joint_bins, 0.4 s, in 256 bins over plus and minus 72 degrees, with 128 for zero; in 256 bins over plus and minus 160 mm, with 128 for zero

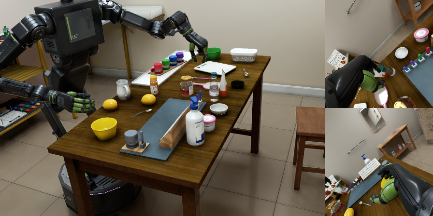R joints -34 52 -2 123 66 0 55, 381 -222 912, 41 88 -26, 91 -42 -1, 66, tips 15 6 124, 21 87 125, 4 87 125, -12 87 122, -27 88 110. L joints 57 35 -40 84 30 -88 34, 616 291 971, -4 11 -99, -98 -19 2, 14, tips 15 -26 124, 15 -67 126, 6 -44 74, -10 -40 66, -21 -39 60. Torso joints 441. Base. Camera 1546 -991 1514, -61 65 -45, 75 65 -9

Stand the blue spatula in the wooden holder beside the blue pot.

128 128 128 128 128 128 128 177 128 128 128 128 128 128 128 128 128 128 128 128 128 128 128 128 109 120 105 112 139 139 37 128 128 128 128 128 128 128 128 128 128 128 128 128 128 128 128 128 128 128
